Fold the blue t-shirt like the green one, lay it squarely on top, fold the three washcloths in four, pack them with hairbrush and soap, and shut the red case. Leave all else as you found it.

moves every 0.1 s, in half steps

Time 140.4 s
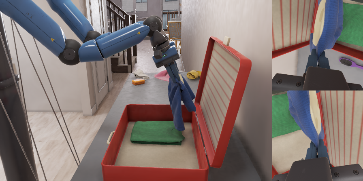C519 R539572485540592495591460489008e438536477 L543572521540591496409541511009e447536553

R508550497 L509550498
R503548498500500497500 L504548499
R497546500 L498546501499500496500
R488546501499500496500 L490546503
R482546503498500494500 L480546503499500496500
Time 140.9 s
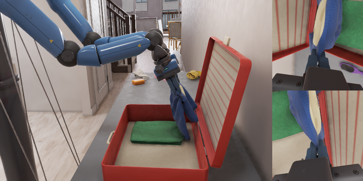C519 R539585485542591495590458489008e436538476 L544585521542591495410542511009e445537554

R477544502500500493500 L475544503498500494500
R474542502500500493500 L472542503500500493500
R472542503498500494500 L472540503500500493500
R472540503499500496500 L474540505
R472540503 L474540505499500496500
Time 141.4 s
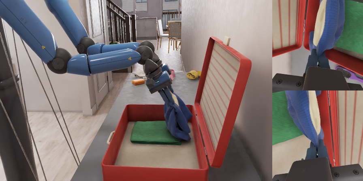C519 R532597486547588494588453490008e426544476 L537597521546588495412547510009e436544556

R472538503500500497500 L474538505
R471536501499500496500 L471538504
R470536503 L468536504500500497500
R468536504 L466534505
R467532502500500497500 L466532505500500497500
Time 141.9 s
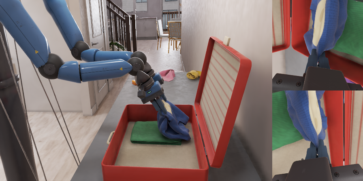C519 R524608487548587494587451490008e418548475 L529608522548587495413549511009e428548559

R472526503 L474528505
R480518503499500498500 L481518504499500498500
R490510500 L490508503
R497504500
L500500500
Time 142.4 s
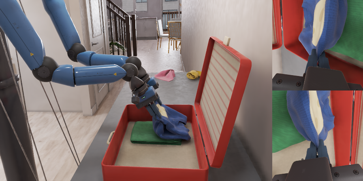C519 R520612487550587494586450490008e413550475 L524612523549587494414550510009e423550561

hold
hold
hold
hold
R493506500 L494506502
R484512502501500502500 L485512503
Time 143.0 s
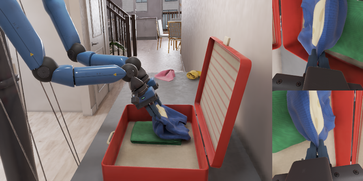C519 R519613488549587494586451490008e413551475 L523613523549587494414550510009e423551561

R475520503500500503500 L476520505500500503500
R471524504500500503500 L472524506501500504500
R466526505501500504500 L468528507501500504500
R466526505501500504500 L466528505501500504500
R468526504501500504500 L466526505501500504500
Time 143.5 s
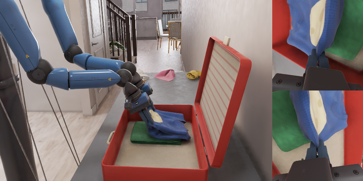C519 R510620489545589495588454489008e408552475 L515620525546589495412546511009e418552563

R465526503499500506500 L466524505500500507500
R464524504500500510500 L466524505500500510500
R462524503502500516500 L462526506502498513500
R462524503503500518500 L460526507503498518500
R462524503503500518500 L464522504501500519500
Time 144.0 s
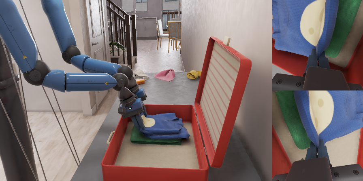C519 R500627490534594496593466489008e405553474 L505628526534594496407534511009e415553564

R468520504501500514500 L471516504501500514500
R477512502500500510500 L478512504503500510500
R488504501500500507500 L487506502502500506500
R497500500
hold
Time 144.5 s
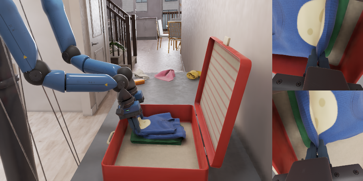C519 R496630491527596497595472489008e405553474 L501630526528596497405528511009e415553564

R499500498
hold
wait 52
R499504498 L498502501500500503500
R497506500501500502500 L497506502
R497506500501500504500 L497508502501500504500
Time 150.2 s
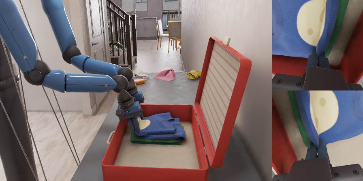C519 R496630491527596497596473489008e405553474 L500631526527596497404527511009e416553564

R497508500 L497508502
R497508500500502503500 L498506501501500504500
R497506500500502503500 L497506502
R497504500 L497504502500500503500
hold
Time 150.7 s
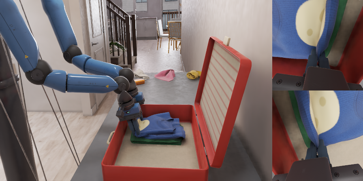C519 R495632491525597497596475488008e406553475 L500632526524597497404524511009e417553563

hold
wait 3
R493496500501498502524 L492500503501500502523
R488492501 L484496505503500500500
R483486500 L479488505
R478478501 L481478504
